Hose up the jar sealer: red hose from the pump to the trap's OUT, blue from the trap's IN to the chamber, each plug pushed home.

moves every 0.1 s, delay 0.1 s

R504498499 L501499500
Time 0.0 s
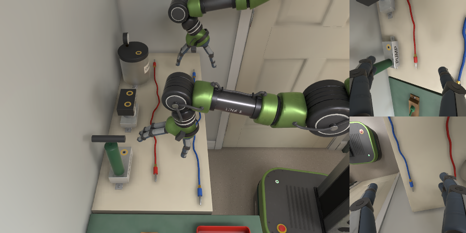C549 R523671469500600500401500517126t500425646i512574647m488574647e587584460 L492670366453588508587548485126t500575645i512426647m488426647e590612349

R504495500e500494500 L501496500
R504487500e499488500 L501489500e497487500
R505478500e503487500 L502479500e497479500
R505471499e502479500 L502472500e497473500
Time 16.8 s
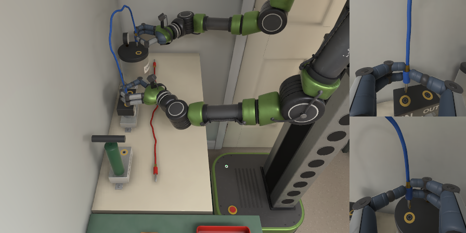C549 R461647479401499484484496599006t500489625i512512630m488514631e593625478 L456658417404500527527506596006t500511625i512488630m488487631e584625369

hold
R502503500 L502503499501500501500
R503507500 L503507498
R503510499 L503511498501500501500
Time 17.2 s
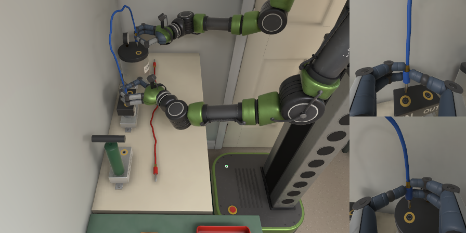C549 R462647479401499484484496599006t500489625i512512630m488514631e593625478 L456658417404499527527506596006t500511625i512488630m488487631e584625369

R502511499 L502512498
R502511499500500499500 L501510499
R501509500 L501508499
R501507500 L501507500
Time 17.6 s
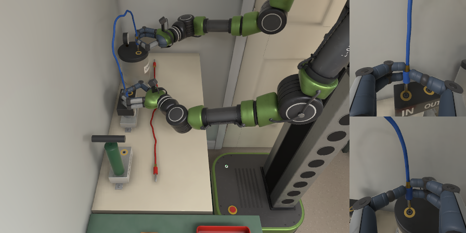C549 R462650479401499484484496599006t500489625i512512630m488514631e593625478 L456661416404498527527505596006t500511625i512488630m488486631e582624369

R501506500 L501506500
R501505500 L501506500
R501505500 L502505500
hold
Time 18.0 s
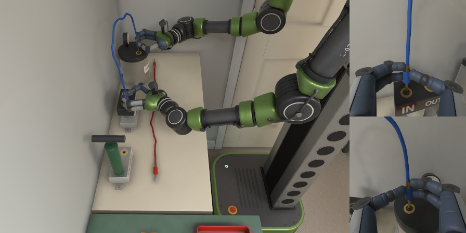C549 R462653479401500484484496599006t500489625i512512630m488514631e592625478 L456664416404498527527505596006t500511625i512488630m488487631e581624369

hold
hold
hold
hold
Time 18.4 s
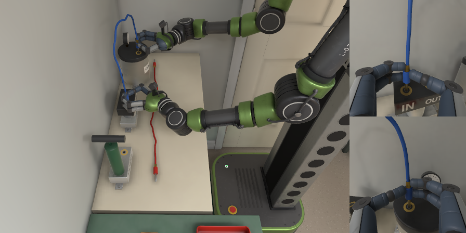C549 R462654479401500484484496599006t500489626i512512630m488514631e592625478 L457665416404498527527505596006t500511625i512488630m488487631e580624369

hold
hold
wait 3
R501501499t500519486i500481488m500480488 L502500500t500482486i500518488m500520487
R501502499t500520484i500480487m500479486 L502502500t500480485i500519487m500521486
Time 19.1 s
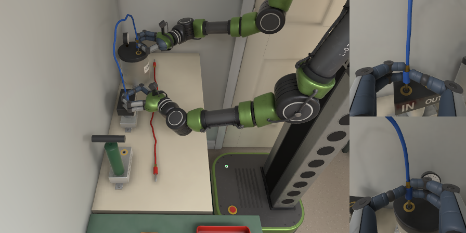C549 R462654479401500484484496599006t500489626i512512630m488514631e592625478 L457665416404498527527505596006t500511625i512488630m488487631e580624369

R501504499m500478486 L502504500i500520487
R501506499t500520484i500480486 L501505499
R502507500 L501506499
R502508500t500518487i500479486m500478485 L501508499
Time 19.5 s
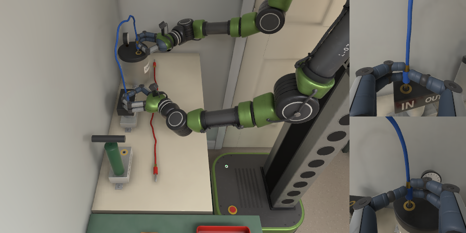C549 R462656479401499484484496599005t500491623i512512630m488514631e591625479 L457666416404498527527505596004t500509624i512488630m488486631e580624369

R502510500501500500500 L502510499499500500500
R501513500502500500500 L501513499
R501515500 L501515499498500500500
R501514500502500500500 L501515499498500500500
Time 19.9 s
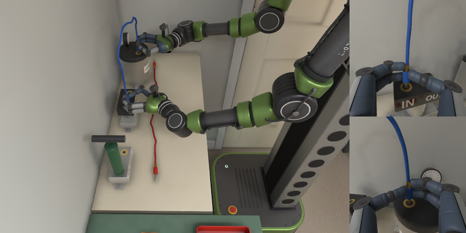C549 R462657479401499484484495599005t500491624i512512630m488514631e590625479 L457667416404497527527505596004t500509623i512488630m488486631e578623370

R502515500 L502516499
R501518500 L502518499
R501522500 L501522499
R501525500 L501525498
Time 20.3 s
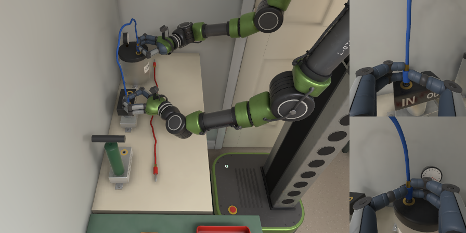C549 R462659479401497484484493599005t500491624i512512631m488513631e588625480 L457669416404496528527507596004t500509623i512488631m488486631e575623370

R500521500 L501522499
L502515498
hold
hold
